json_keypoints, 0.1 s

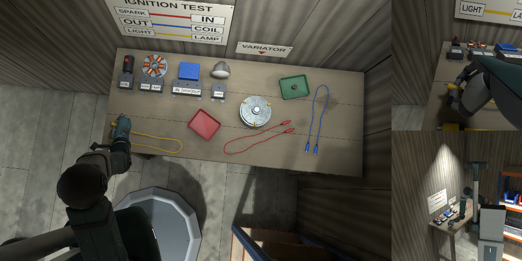R 78 524 32, -41 38 -83, 67 74 1, 1, tips 18 34 107, 19 55 109, 6 45 62. Base. Camera 330 216 1222, 4 17 -98, 97 -25 -1
{"arm": {"points": [127.0, 478.9, 132.1, 71.0, 516.1, 32.2, 85.3, 532.0, 32.4], "thumb": [18.2, 33.5, 106.8], "index": [19.2, 55.0, 109.3], "middle": [6.4, 44.8, 62.2]}, "base": [0.0, 0.0, 0.000]}

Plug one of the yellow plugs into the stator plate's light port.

{"arm": {"points": [133.5, 490.4, 179.4, 87.4, 525.8, 74.0, 99.5, 541.6, 75.9], "thumb": [19.0, 43.8, 100.0], "index": [21.5, 40.0, 99.2], "middle": [6.4, 44.9, 62.3]}}
